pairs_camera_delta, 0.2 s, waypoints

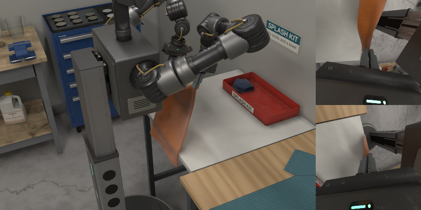R 161 -84 1580, -28 86 42, -87 -5 -49, 4. L 55 -179 1784, -28 87 41, -87 -5 -48, 4. Base. Camera 1990, -5 -83 -56

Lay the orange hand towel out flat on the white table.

R: position x=+43 y=+17 z=+33 rotation rx=+2.9 ry=+3.9 rz=-6.0 grip=-1 | L: position x=+39 y=+16 z=+30 rotation rx=+2.8 ry=+3.9 rz=-6.0 grip=-4 | base forward=+0 left=+0 turn_left=+0.0
